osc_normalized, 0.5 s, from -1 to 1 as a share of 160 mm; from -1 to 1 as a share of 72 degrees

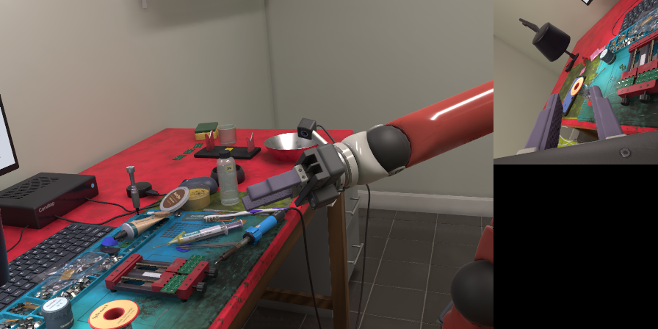R 371 275 134, 69 72 -9, 50 -57 -65, 32. Camera 101 863 402, 40 -86 -32, -91 -39 -10

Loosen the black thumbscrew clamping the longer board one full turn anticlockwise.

[-0.004, -0.011, -0.222, -0.255, 0.217, -0.230, 0.64]
